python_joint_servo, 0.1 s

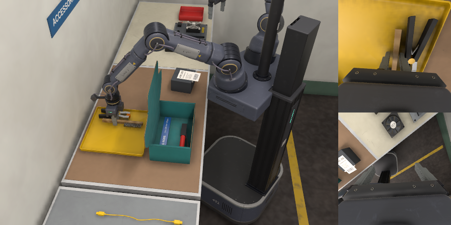R joints -5 11 4 110 -23 64 20, 390 -215 290, 0 0 -100, 0 -100 0, 110. L joints 39 52 -11 73 -7 41 -8, 429 564 18, 0 0 -100, 52 -85 0, 26. Torso joints 589. Base. Camera -561 1369 1199, 47 -58 -67, -78 -63 0
right.servo_j([-0.080, 0.194, 0.065, 1.926, -0.403, 1.109, 0.342])
right.gripper.move(0.110)
left.servo_j([0.681, 0.912, -0.200, 1.269, -0.129, 0.721, -0.147])
left.gripper.move(0.026)
torso.move(0.589)
base.move(0.000, 0.000, 0.000)

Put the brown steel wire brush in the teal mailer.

left.servo_j([0.681, 0.912, -0.200, 1.266, -0.128, 0.723, -0.147])
left.gripper.move(0.000)
